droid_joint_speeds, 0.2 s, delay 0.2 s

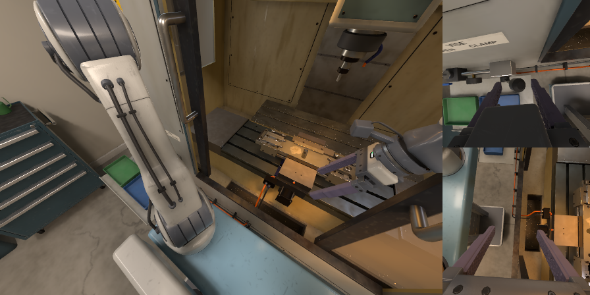R joints -8 -8 126 27 64 87, 533 -49 267, -3 41 -91, 100 -2 -4, 80. L joints 71 21 137 66 18 -136, 460 499 73, 34 15 -93, 0 -99 -16, 56. Torso joints 840. Camera 226 46 603, 56 40 -72, 57 -82 0

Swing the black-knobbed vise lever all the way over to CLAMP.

[0.00, 0.01, 0.00, 0.00, 0.00, 0.00, 0.00, 0.25, -0.14, -0.45, -0.74, 0.54, 0.60, 0.30, 0.000]
